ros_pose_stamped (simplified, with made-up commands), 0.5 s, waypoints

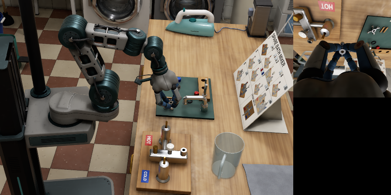R 477 -90 175, 30 -6 -95, 76 62 20, 15, tips 0 -16 157, 17 0 157, 0 18 158, -17 0 157. Base. Camera 187 -1316 1221, 12 77 -63, 99 -13 3
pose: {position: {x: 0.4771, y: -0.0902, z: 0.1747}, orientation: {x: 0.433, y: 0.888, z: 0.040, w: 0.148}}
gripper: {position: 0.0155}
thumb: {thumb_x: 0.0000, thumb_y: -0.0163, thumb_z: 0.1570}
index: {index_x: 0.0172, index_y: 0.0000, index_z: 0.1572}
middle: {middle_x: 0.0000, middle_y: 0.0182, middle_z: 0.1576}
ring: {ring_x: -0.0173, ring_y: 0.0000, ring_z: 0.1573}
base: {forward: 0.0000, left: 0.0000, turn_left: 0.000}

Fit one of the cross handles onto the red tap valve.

pose: {position: {x: 0.4518, y: -0.1539, z: 0.1604}, orientation: {x: 0.465, y: 0.885, z: 0.002, w: 0.001}}
gripper: {position: 0.0015}
thumb: {thumb_x: 0.0000, thumb_y: -0.0066, thumb_z: 0.1521}
index: {index_x: 0.0035, index_y: 0.0000, index_z: 0.1500}
middle: {middle_x: 0.0000, middle_y: 0.0019, middle_z: 0.1492}
ring: {ring_x: -0.0025, ring_y: 0.0000, ring_z: 0.1493}
